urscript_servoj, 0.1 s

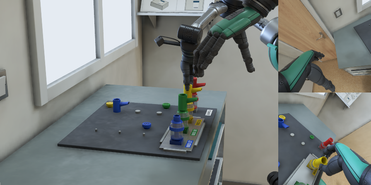R joints 139 47 -127 115 -77 111 -20, 400 -268 153, -1 2 -100, -26 -97 -1, 21, tips 15 28 124, 24 64 125, 5 64 125, -10 42 56, -22 41 51. L joints 111 69 -59 116 87 -103 46, 422 265 336, -1 0 -100, -100 -3 1, 96, tips 15 12 123, 21 -106 124, 4 -106 125, -13 -107 122, -28 -104 102. Torso joints 262. Base. Camera 678 1174 553, -7 -96 -28, -100 8 -2
servoj([2.4257, 0.8155, -2.2173, 2.0084, -1.3379, 1.9317, -0.3475]) # right
rq_move(199) # right
set_thumb([0.015, 0.028, 0.124]) # right
set_index([0.024, 0.064, 0.125]) # right
set_middle([0.005, 0.064, 0.125]) # right
set_ring([-0.010, 0.042, 0.056]) # right
set_little([-0.022, 0.041, 0.051]) # right
servoj([1.9364, 1.2000, -1.0381, 2.0296, 1.5160, -1.8033, 0.8106]) # left
rq_move(0) # left
set_thumb([0.015, 0.012, 0.123]) # left
set_index([0.021, -0.106, 0.124]) # left
set_middle([0.004, -0.106, 0.125]) # left
set_ring([-0.013, -0.107, 0.122]) # left
set_little([-0.028, -0.104, 0.102]) # left
set_torso([0.262])
set_base([0.000, 0.000, 0.0000])

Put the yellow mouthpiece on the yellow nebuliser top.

servoj([2.4051, 0.8178, -2.2259, 2.0142, -1.3553, 1.9121, -0.3379]) # right
rq_move(239) # right
set_thumb([0.016, 0.055, 0.114]) # right
set_index([0.022, 0.051, 0.121]) # right
set_middle([0.005, 0.051, 0.119]) # right
set_ring([-0.010, 0.043, 0.056]) # right
set_little([-0.021, 0.041, 0.052]) # right
servoj([1.9364, 1.1962, -1.0394, 2.0273, 1.5141, -1.8038, 0.8113]) # left
set_base([0.000, 0.000, -0.0001])
